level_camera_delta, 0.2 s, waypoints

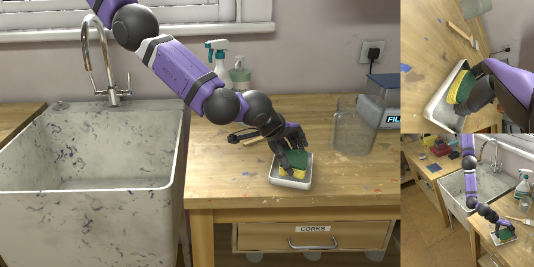R 218 461 691, 45 88 -16, 31 1 95, 75, tips 16 2 122, 21 95 122, 3 90 123, -13 88 119, -28 87 105. Base. Camera 488, -2 47 88, 100 4 0

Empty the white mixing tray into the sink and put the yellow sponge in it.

R500505500500500500485t499505500i500498500m500498500r500499500l500500500 B500500500
